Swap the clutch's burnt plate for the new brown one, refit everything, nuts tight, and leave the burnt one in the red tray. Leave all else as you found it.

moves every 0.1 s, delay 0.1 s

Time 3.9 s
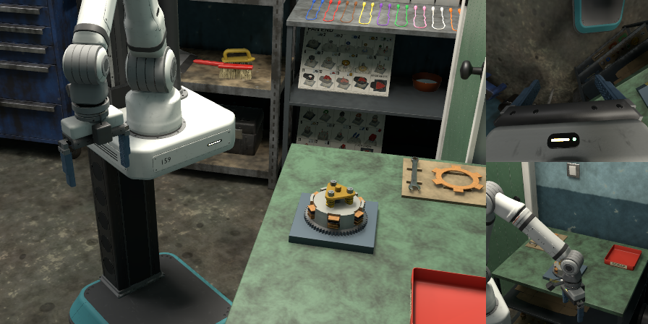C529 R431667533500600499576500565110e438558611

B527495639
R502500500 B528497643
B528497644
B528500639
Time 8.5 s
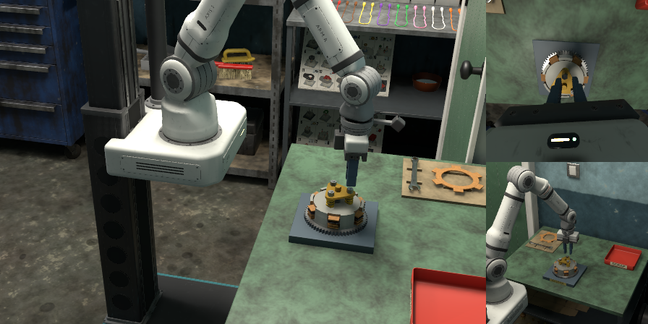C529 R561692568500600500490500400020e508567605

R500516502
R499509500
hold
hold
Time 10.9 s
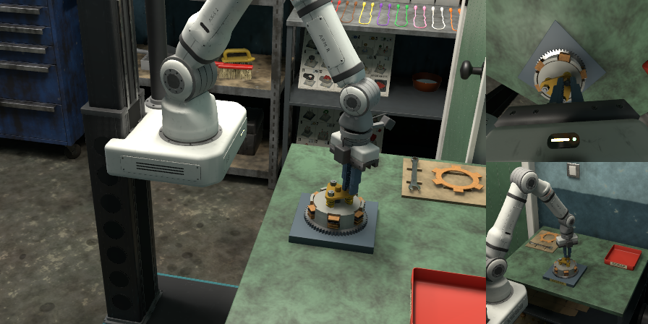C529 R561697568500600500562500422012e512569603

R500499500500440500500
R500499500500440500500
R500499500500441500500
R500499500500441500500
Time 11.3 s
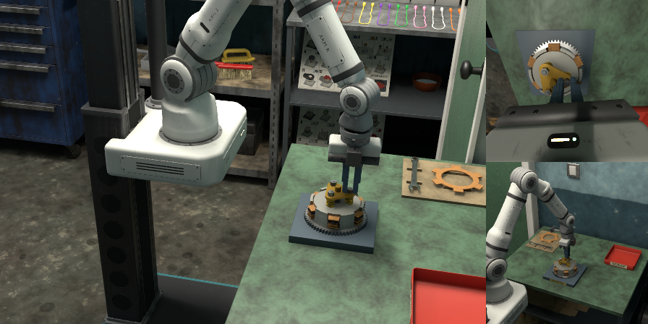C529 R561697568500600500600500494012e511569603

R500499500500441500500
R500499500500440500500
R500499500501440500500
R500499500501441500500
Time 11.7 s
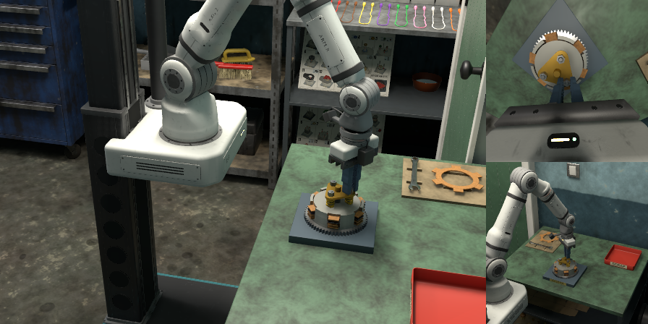C529 R561697568500600499571500570012e511569603

R500499500500441500500
R500499500500441500500
R500499500500440500500
R500499500500440500500
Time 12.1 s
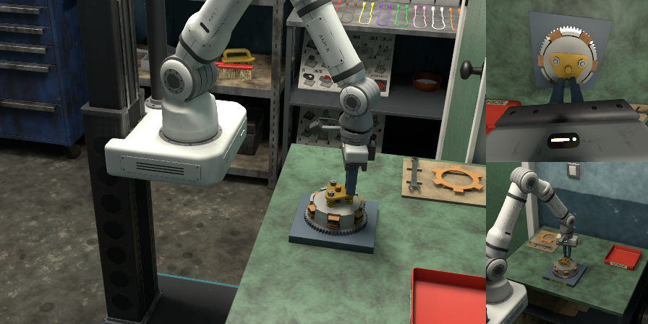C529 R561697568500600500496500600012e511569603

R500499500500441500500
R500499500500441500500
R500499500500441500500
R500499500500440500500
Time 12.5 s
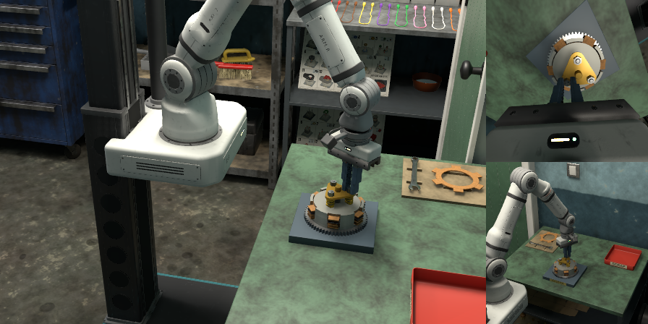C529 R561697568500600500423500564012e511569603

R500499500500440500500
R500499500500441500500
R500499500500443500500
R500499500500450500500
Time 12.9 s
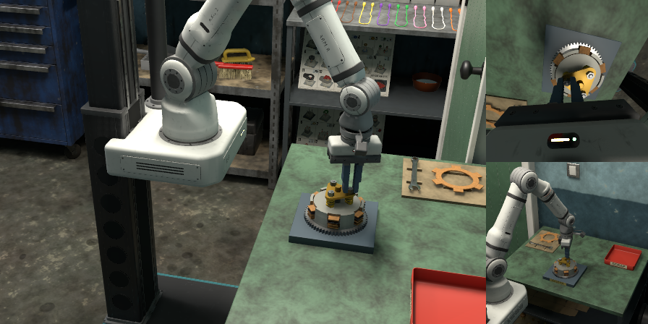C529 R561697568500600500401500485012e511569603

R500499500501460500500
R500499500501477500500
R500499500500491500500
hold
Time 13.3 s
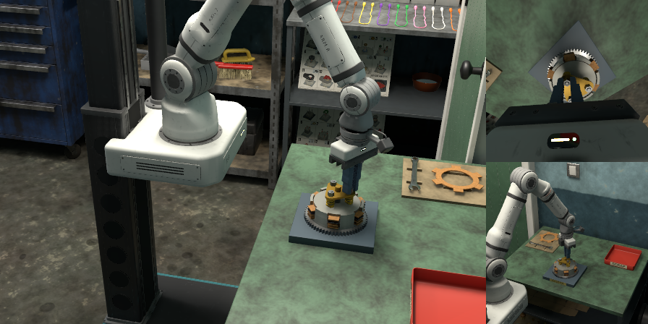C529 R561697568500600500424500435012e511569603

hold
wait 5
R500498500500500500510
R500498500500500500504
hold
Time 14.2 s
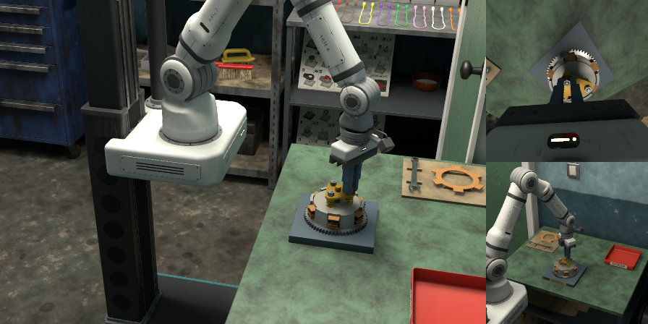C529 R561697568500600500425500434012e511569603

hold
R499498500500507500500
R500493500500518500500
R500490500500533500500
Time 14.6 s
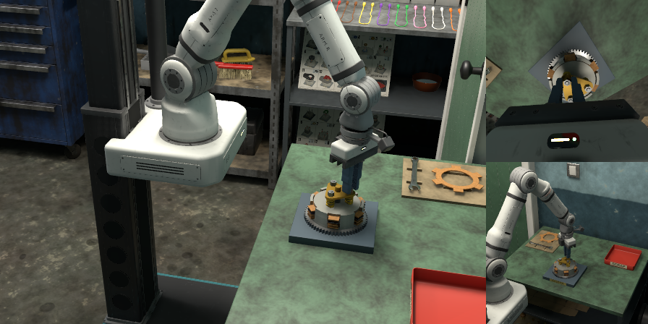C529 R561697568500600500423500436016e511569604

R500493500500546500500
R500497500500555500500
R500499500500559500500
R500500500500560500500
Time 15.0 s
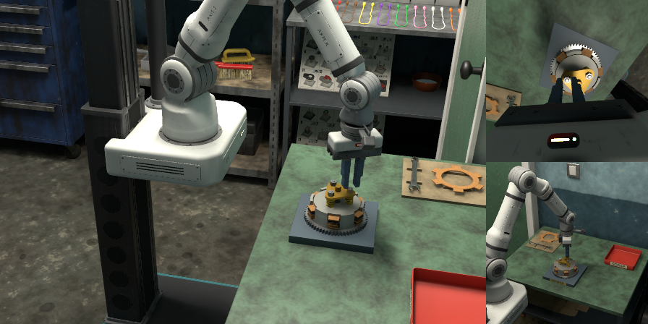C529 R561694568500600500401500490016e510568604

R500500500500560500500
R500500500500560500500
R500500500500560500500
R499500500500560501500
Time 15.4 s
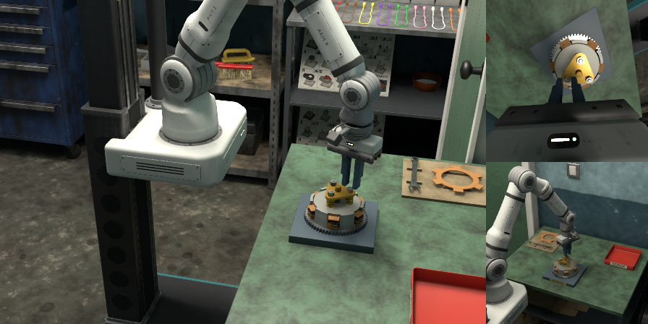C529 R561694568501600500426500568016e509568604

R499500500500560501500
R500500500500560500500
R500500501500560500500
R500500500500560500500
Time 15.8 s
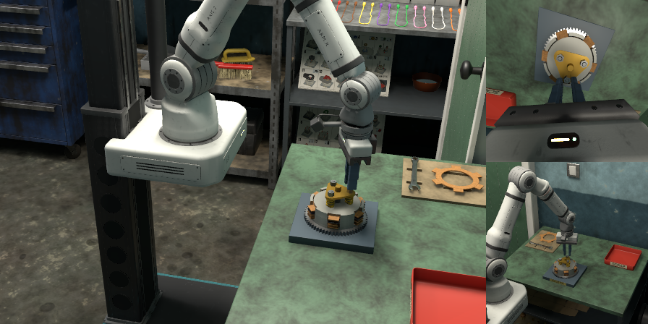C529 R561694568500600500502500600016e510568604

R500500500500560500500
R500500500500560500500
R500500500500560500500
R500500500500560500500
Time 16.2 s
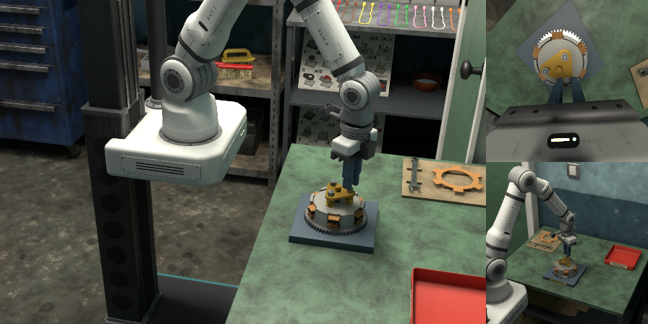C529 R561694568500600500576500565016e510568604

R500500500500559500500
R500500500500559500500
R500500500500560500500
R500500500500560500500
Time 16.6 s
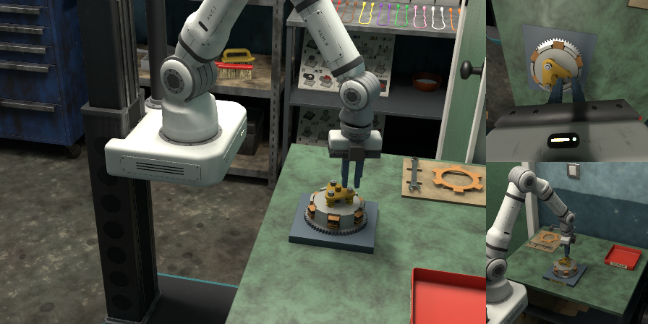C529 R561694568500600500599500487016e510568604

R500500500500560500500
R500500500500559500500
R500500500500556500500
R500503500500543500500
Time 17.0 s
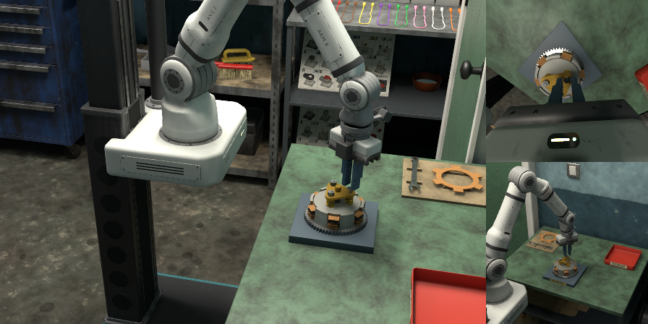C529 R561694568500600500556500417016e510568604

R499508500500522500500
R499509500
R500505500500501500500
hold
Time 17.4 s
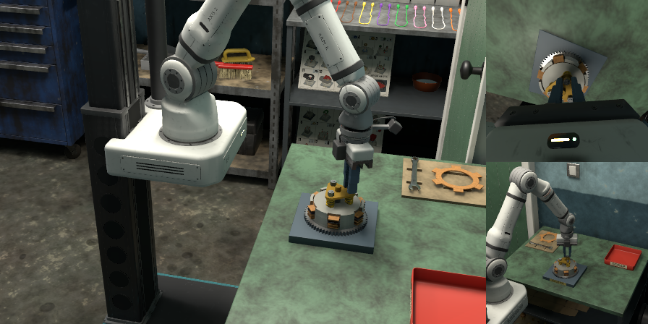C529 R561697568500600500520500402016e511569603

hold
R500500500500499500484
hold
hold
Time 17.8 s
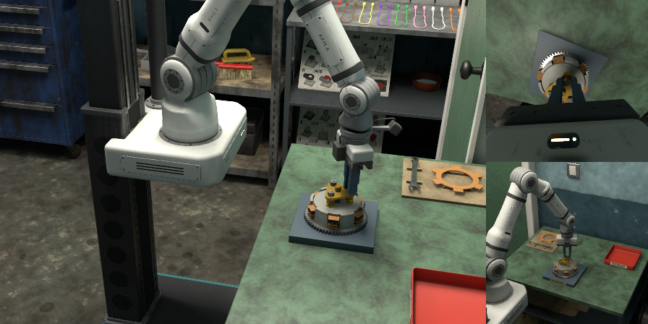C529 R561697568501600500520500402014e511569603

hold
hold
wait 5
R500500500500486500500
R500500500500470500500
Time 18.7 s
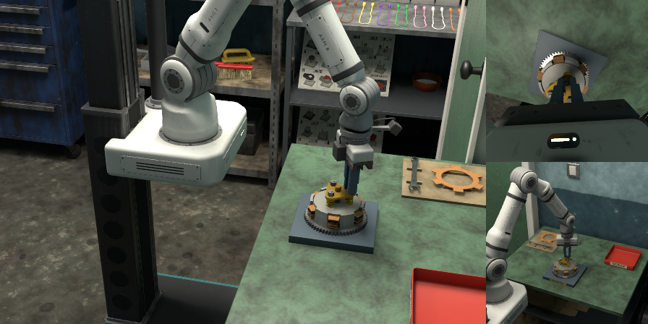C529 R561697568500600500522500402012e511569603

R500500500500454500500
R500500500500445500500
R500500500500440500500
R500500500500440500500
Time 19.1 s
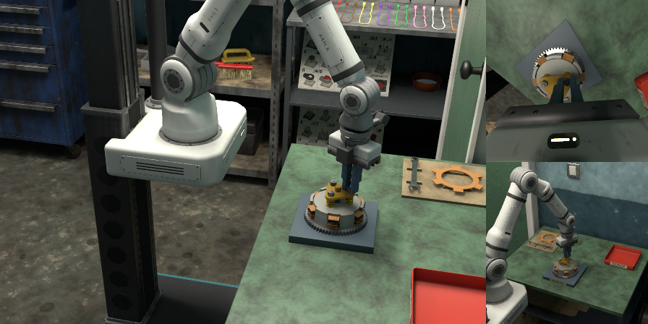C529 R561697568500600500577500437012e511569603

R500500500500440500500
R500500500500439500500
R500500500500439500500
R500500500500439500500
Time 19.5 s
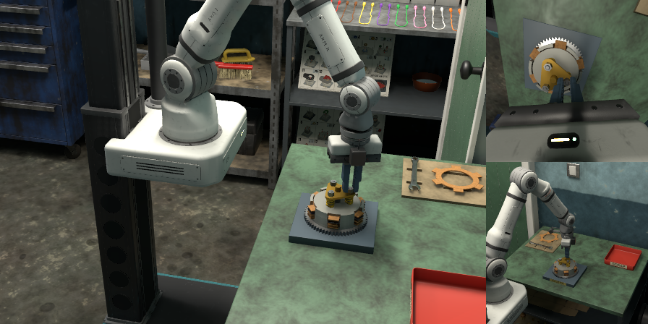C529 R561697568500600500599500517012e511569603

R500500500500439500500
R500500500500439500500
R500500500501440500500
R500500500501440500500
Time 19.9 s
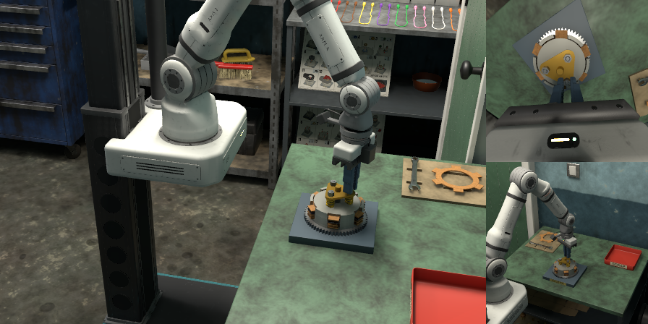C529 R561697568500600500552500586012e511569604

R500500500500439500500
R500500500500439500500
R500500500500439500500
R500501500500439500500
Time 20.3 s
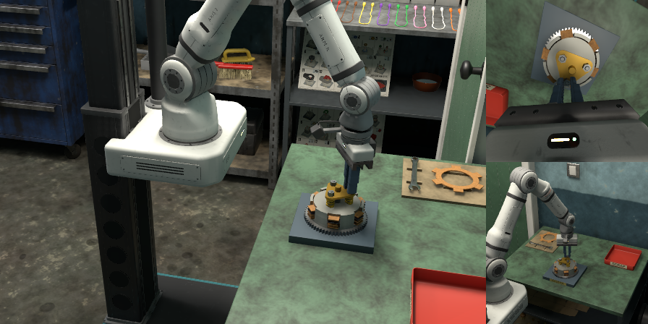C529 R561697568500600500469500595012e511569603

R500501500500439500500
R500501500501440500500
R500501500501440500500
R500501500500439500500
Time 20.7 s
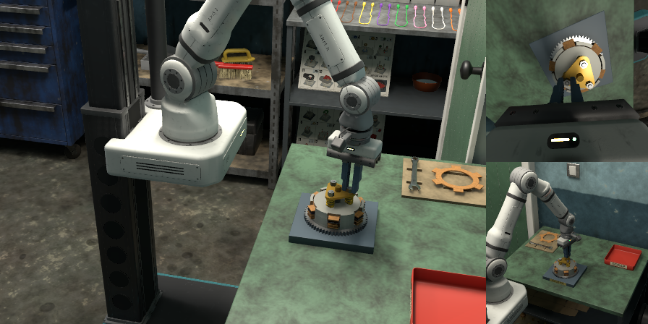C529 R561697568500600500408500539012e511569603

R500501500500439500500
R500501500500441500500
R500501500500449500500
R500501500501459500500
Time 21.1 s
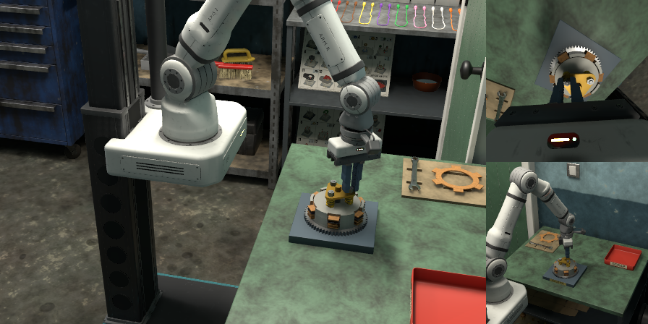C529 R561697568500600500409500458012e511569603

R500501500501476500500
hold
R500501500500499500500
R500501500500500500500
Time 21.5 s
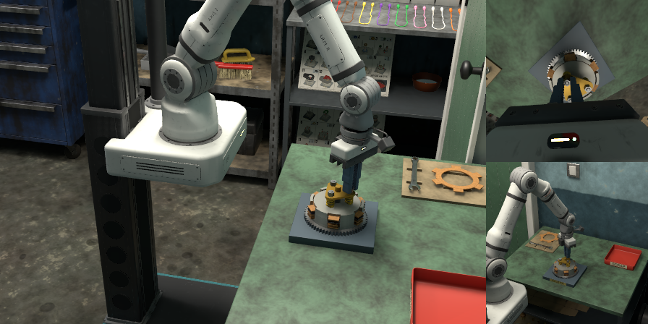C529 R561697568500600500425500433012e511569603

R500501500500500500510
R500501500500501500504
hold
hold
R500499500500502500500
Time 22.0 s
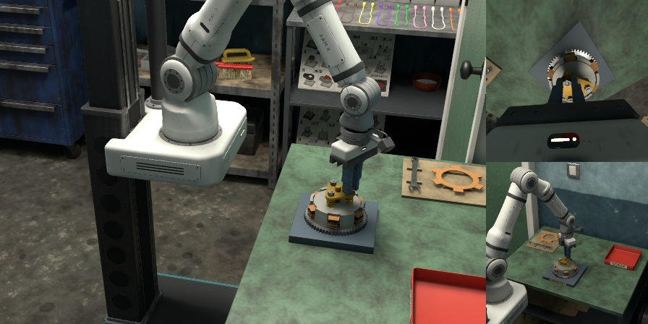C529 R561697568500600500425500434016e511569603

R500494500500512500500
R500490500500525500500
R500492500500541500500
R500496500499552500500
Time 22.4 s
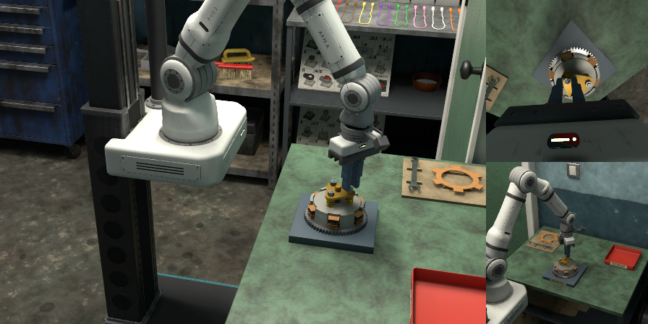C529 R561695568500600500412500453016e510568604

R500499500499558500500
R500499500500559500500
R500500500500560500500
R500500500500560500500
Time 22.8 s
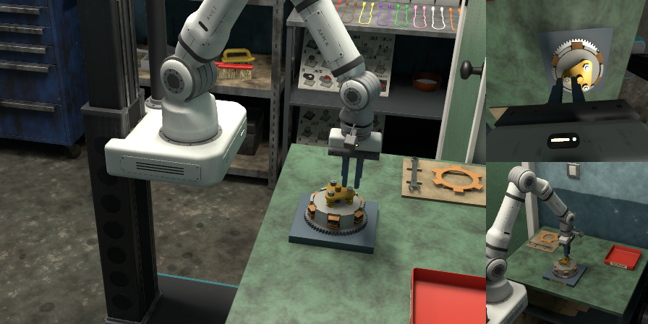C529 R561694568500600500405500532016e510568604

R500500500500559500500
R500500500500559500500
R500500500500559500500
R500500500500559501500
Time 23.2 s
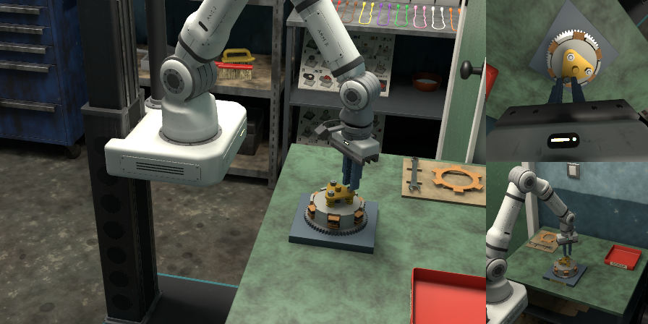C529 R561694568500600500460500592016e510568604

R499500500500560500500
R500501500500560500500
R500500500500560500500
R500500500500559500500
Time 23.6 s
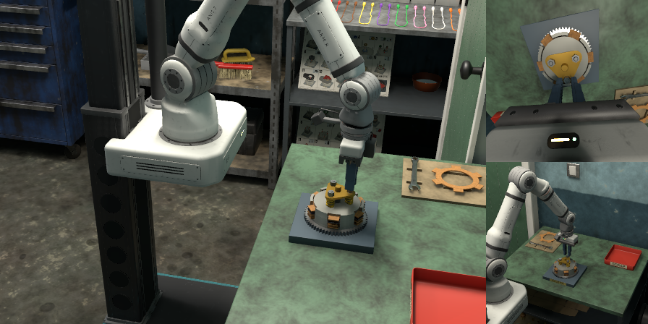C529 R561694568500600500542500591016e510568604

R500500500500559500500
R500500500500559500500
R500500500500559500500
R500500500500559500500
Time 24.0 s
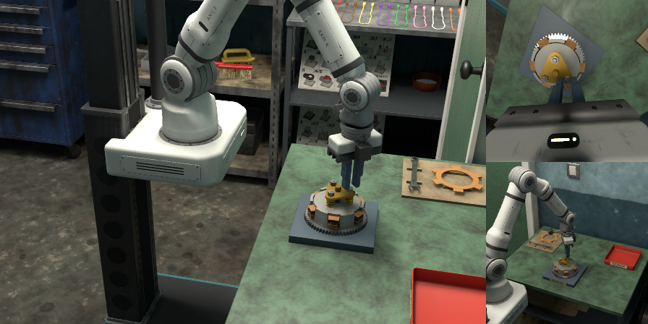C529 R561694568500600500595500530016e510568604

R499500500500560500500
R500500500500560500500
R500500500500560500500
R500500500500559500500
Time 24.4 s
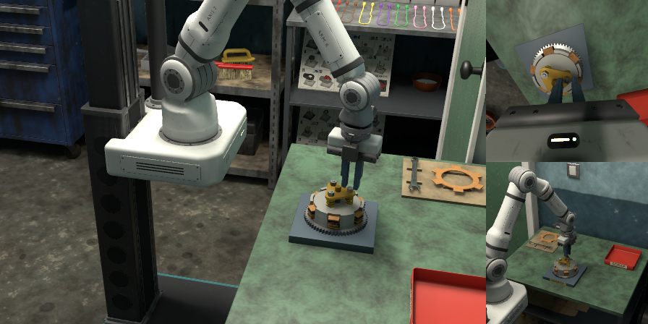C529 R561694568500600500586500449016e510568604

R500500500500557501500
R500500500500552501500
R500504500500535500500
R499508500500516500500
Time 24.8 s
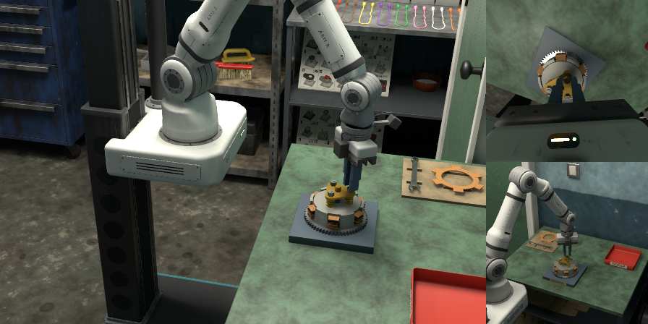C529 R562695568500600500527500404016e510568604

R499507500
R500503500
hold
hold
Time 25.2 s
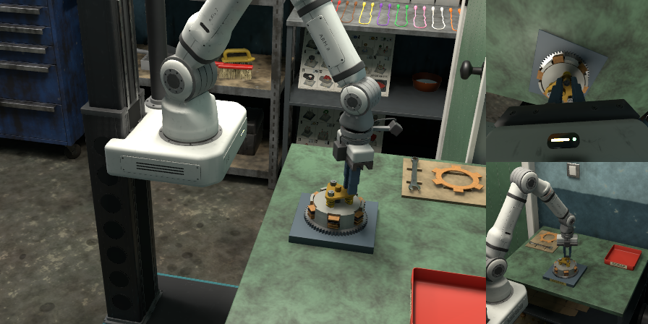C529 R561697568500600500520500402016e511569603

R500500500500500500484
hold
hold
hold
hold
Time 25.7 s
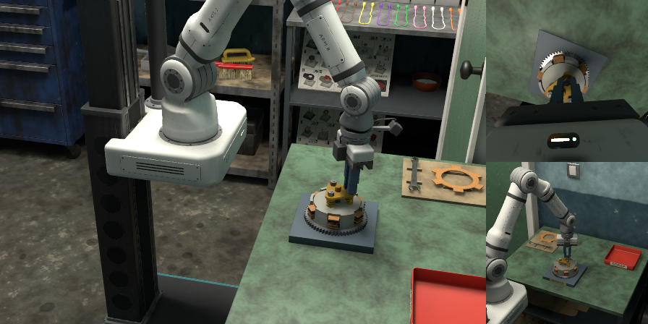C529 R561697568500600500520500402012e511569603

hold
R500500500500485499500
R500500500500469499500
R500500500500454500500
R500500500500445500500
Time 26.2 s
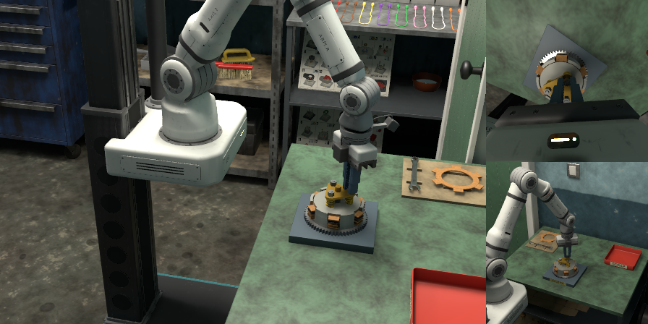C529 R561697568500600500546500411012e511569603

R500500500500441500500
R500500500500440500500
R500500500500439500500
R500500500500439500500
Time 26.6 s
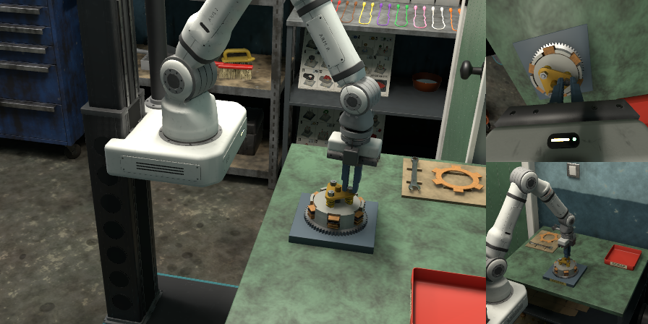C529 R561697568500600500597500474012e511569603

R500500500500439500500
R500500500501439500500
R500500500501439500500
R500500500500440500500
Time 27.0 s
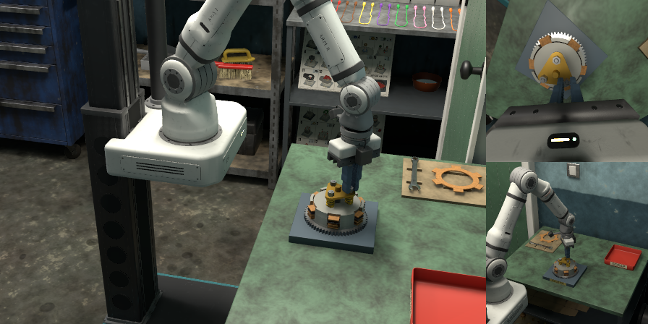C529 R561697568500600500582500557012e511569603

R500500500500440500500
R500500500500439500500
R500500500501439500500
R500500500501439500500
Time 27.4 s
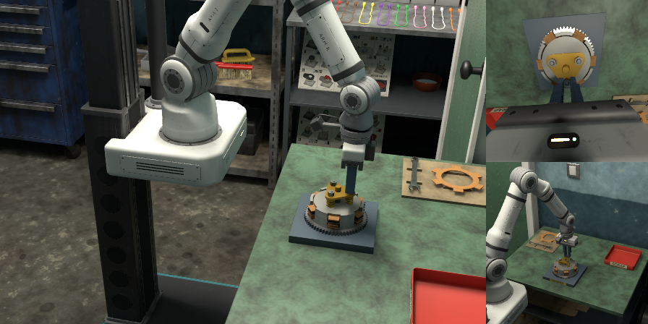C529 R561697568500600499511501599012e511569603

R500500500500440500500
R500500500500440500500
R500500500500439500500
R500500500501439500500
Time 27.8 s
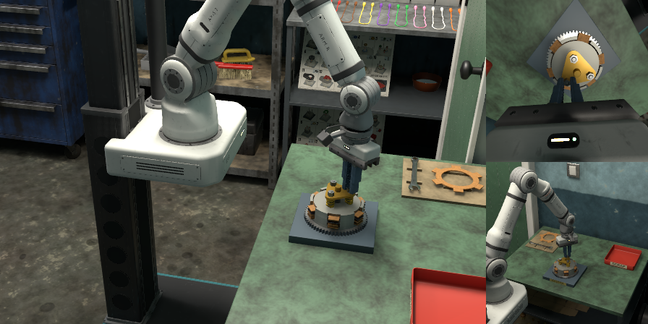C529 R561697568500600499433500574012e511569604

R500500500501439500500
R500500500500439500500
R500500500500439500500
R500500500500441500500
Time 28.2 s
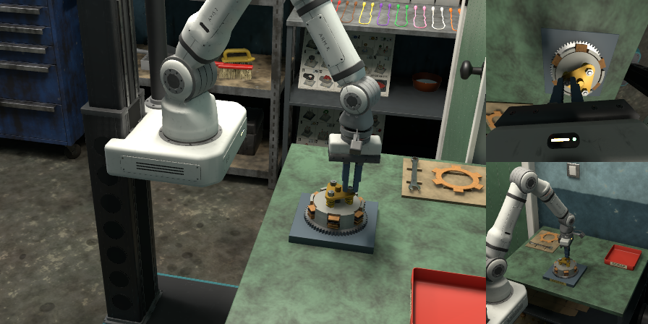C529 R561697568500600500400500497012e511569603

R500500500500449500500
R500500500501459500500
R500500500501476500500
R500500500500491500500
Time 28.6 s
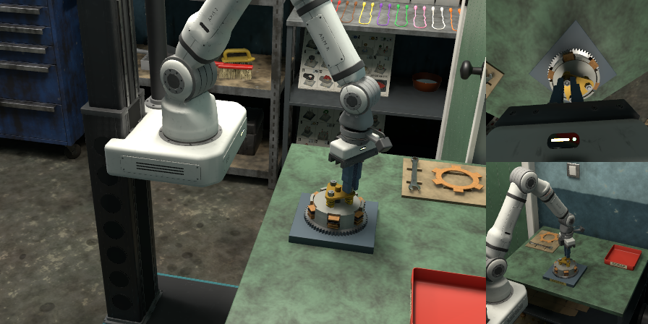C529 R561697568500600500423500436012e511569603

hold
hold
R500500500500500500510
R500500500500500500504
hold
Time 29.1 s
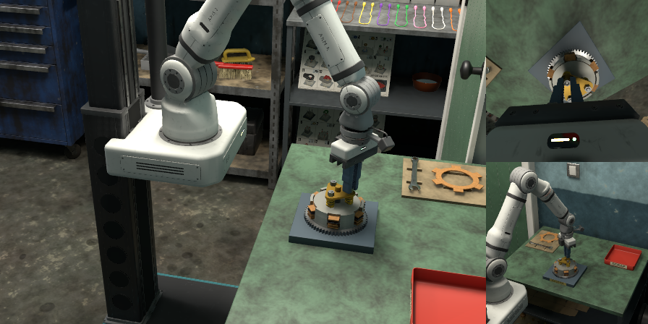C529 R561697568500600500425500433012e511569603

hold
R500499500500502500500
R500495500500514500500
R500491500500528500500
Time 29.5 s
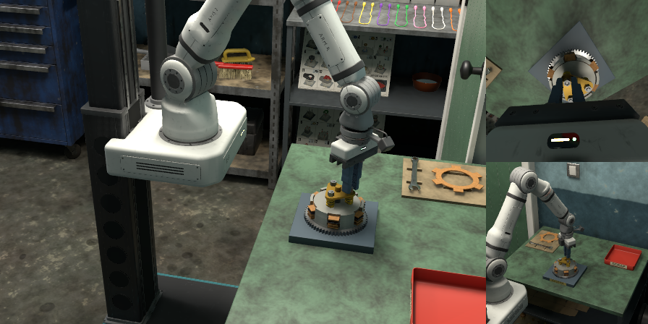C529 R561696568500600500424500436016e511569603

R500492500500544500500
R500496500500555500500
R500500500500560500500
R500500500499561500500
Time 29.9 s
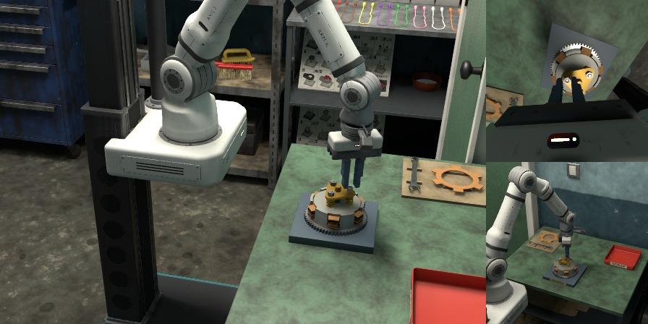C529 R561694568500600500400500495016e510568604

R500500500499562500500
R500500500500562500500
R500500500500561500500
R500500500500561500500
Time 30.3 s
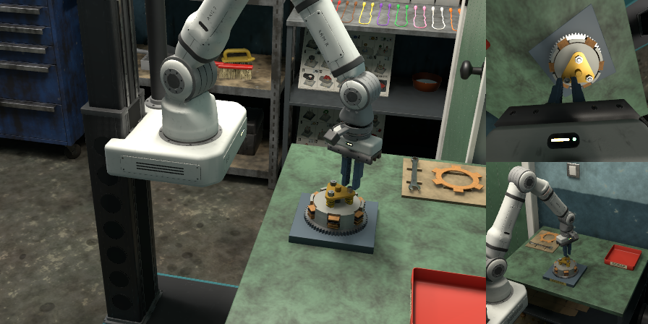C529 R561694568500600500431500573016e510568604

R500500500500562500500
R500500500500562500500
R500500500500562500500
R500500500500561500500
